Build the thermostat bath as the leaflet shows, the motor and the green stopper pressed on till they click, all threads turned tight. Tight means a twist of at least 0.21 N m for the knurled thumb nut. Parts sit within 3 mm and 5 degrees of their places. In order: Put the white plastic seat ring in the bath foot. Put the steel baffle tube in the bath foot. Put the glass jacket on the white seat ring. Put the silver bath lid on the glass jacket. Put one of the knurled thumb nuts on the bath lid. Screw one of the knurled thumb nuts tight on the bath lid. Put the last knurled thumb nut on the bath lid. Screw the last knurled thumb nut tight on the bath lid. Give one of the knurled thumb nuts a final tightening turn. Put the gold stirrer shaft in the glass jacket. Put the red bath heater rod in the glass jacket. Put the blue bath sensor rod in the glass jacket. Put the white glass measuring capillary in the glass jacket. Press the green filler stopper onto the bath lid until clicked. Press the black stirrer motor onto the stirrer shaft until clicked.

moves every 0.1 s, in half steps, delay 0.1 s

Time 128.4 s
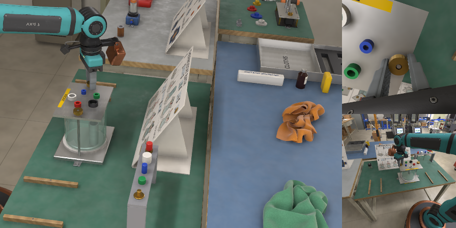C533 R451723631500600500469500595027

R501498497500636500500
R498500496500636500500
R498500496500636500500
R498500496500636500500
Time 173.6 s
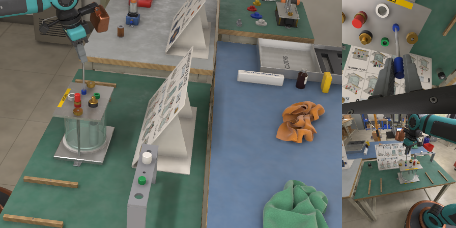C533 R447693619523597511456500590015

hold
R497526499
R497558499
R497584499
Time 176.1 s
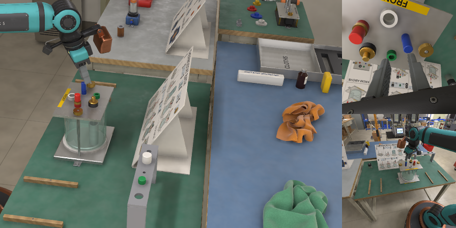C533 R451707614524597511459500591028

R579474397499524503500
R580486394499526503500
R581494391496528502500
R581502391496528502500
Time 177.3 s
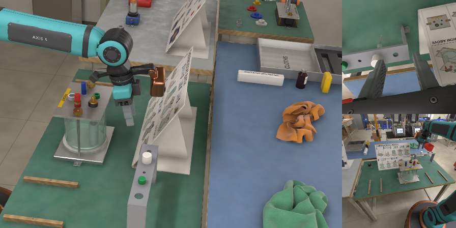C533 R492709558521598499506499600043

R552552431498516501500
R537544451498510501500
R519528474
hold
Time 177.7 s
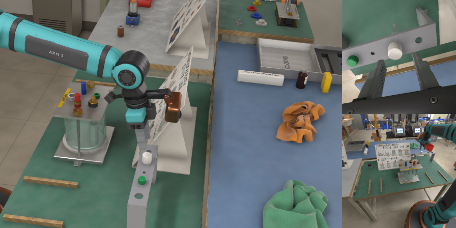C533 R502718545520598497517500599043

hold
R498498501
hold
hold
hold
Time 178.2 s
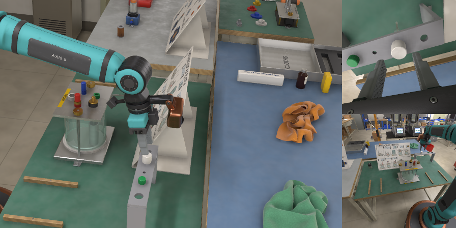C533 R503720543520598496517500599043

hold
R497496503
hold
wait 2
R498512501
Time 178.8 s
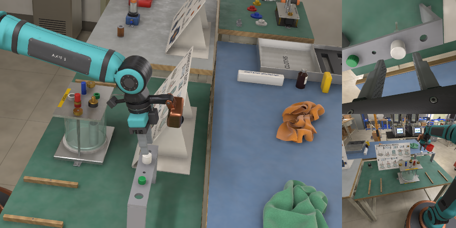C533 R503720543520598496517500599043

R498528501499502498500
R498540501
R498542501
R498540501
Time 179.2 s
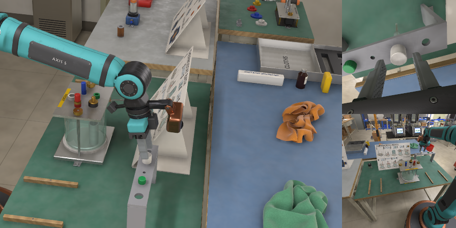C533 R503725543520598496518500598043

R498534501
R496522502
hold
hold
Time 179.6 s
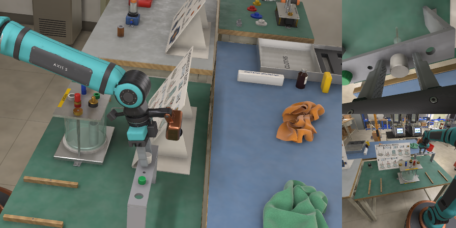C533 R503731543521598496518500598043

R498498501500500500472
hold
hold
hold
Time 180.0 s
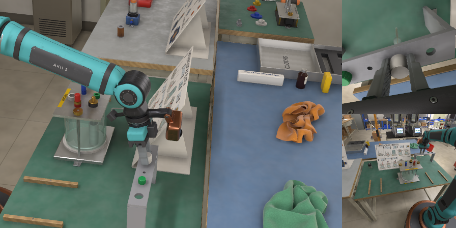C533 R503731543521598496518500598025

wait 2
R498480501
R498460501
R498432501
R498414501
R498402501
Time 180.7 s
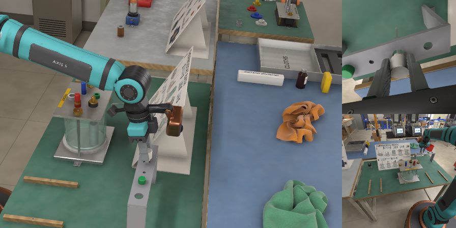C533 R503726543521598496518500598025

R498398501
R498396501
R496396502
R495398502
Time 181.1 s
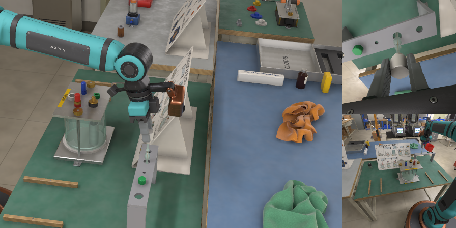C533 R503706543521598496518500598025

R489400509500498500500
R469408529500494500500
R444418556500490500500
R422430576500486500500
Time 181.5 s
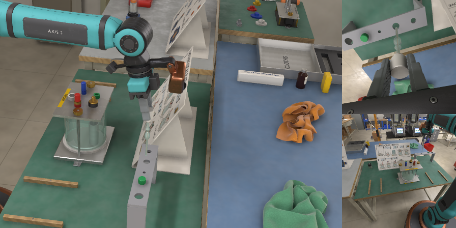C533 R500689546521598496516500599025

R411442586500484500500
R407454590502482499500
R406460593502480499500
R404464594503480501500
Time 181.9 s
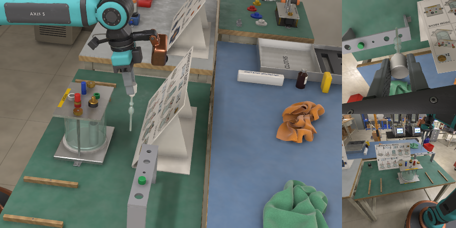C533 R486680561521598498506501600025

R404468594501480502500
R404472594501478502500
R403476596501478502500
R401482597503478501500
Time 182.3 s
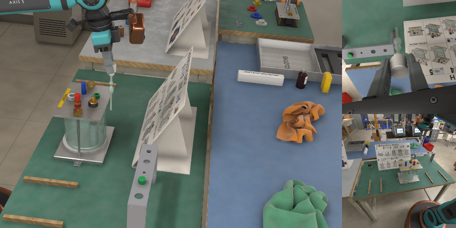C533 R472675576521598500495501600025

R401488597502480499500
R400496595502480499500
R402506594503480501500
R409524589503482501500
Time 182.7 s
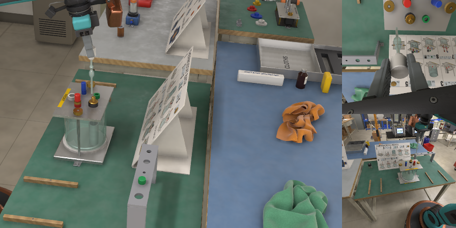C533 R453672595521598503481501598025

R418542581501484502500
R438554558501488502500
R461554535503492501500
R481536515503496501500
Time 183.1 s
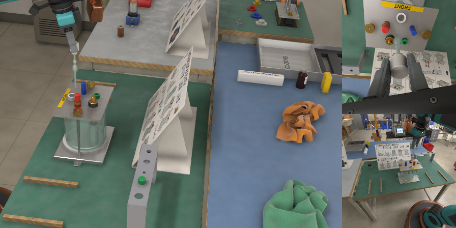C533 R440680609520598505472501596025

R492518506
R498504501
hold
hold
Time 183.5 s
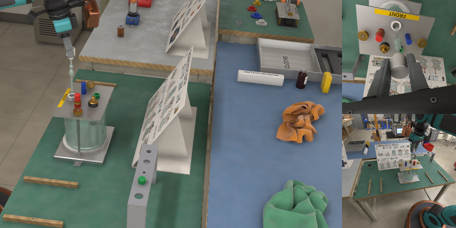C533 R439683610520598506471500596025

hold
hold
hold
R499498498
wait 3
R497510499
R496524500
R495530498
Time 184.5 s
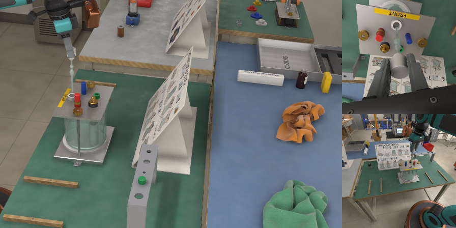C533 R439684610520598506471500596025

R497532497
R497542499
R498556501
R497570499
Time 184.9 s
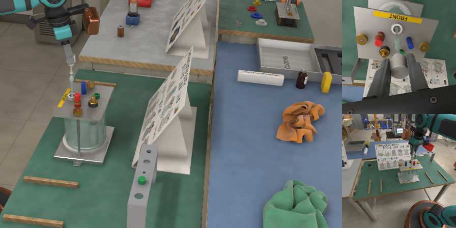C533 R439691610520598506471500596025

R497580499
R497586499
R497586499
R497578499
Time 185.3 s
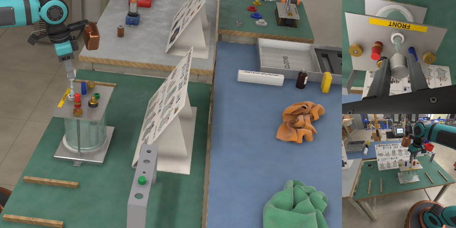C533 R439704610520598506471500596025

R499566498
R500552500
R498540501
R498522501
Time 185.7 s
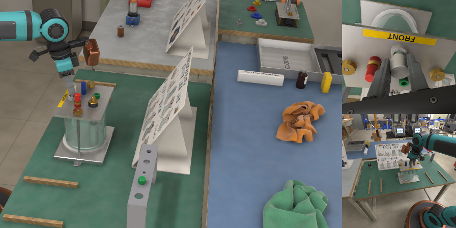C533 R439717609520598506471500596025

hold
hold
R499500498500500500514
hold
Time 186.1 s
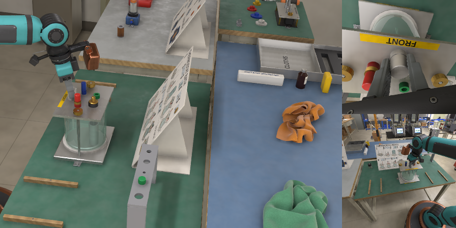C533 R439720610520598506471500596025

hold
R498498501
R498496501
R498482501
R499464498
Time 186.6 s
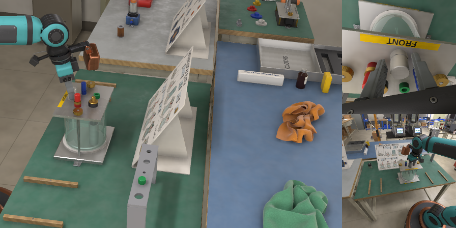C533 R439720610520598506471500596039

R505448491
R513442479500502500500
R532444453499508498500
R551448429501512497497
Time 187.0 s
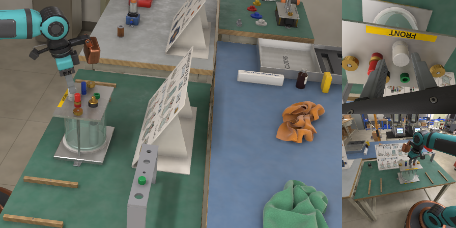C533 R440711607520598506472500596039

R566458407501516497500
R574468397500518496500
R576480391498520496500
R578486390498522495500
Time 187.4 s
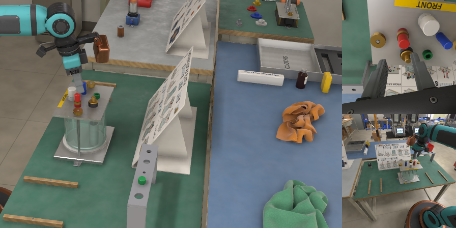C533 R450705594522597506479499598036

R577494389499524494500
R579500388499524494500
R577506389499526494500
R580510390498526495500
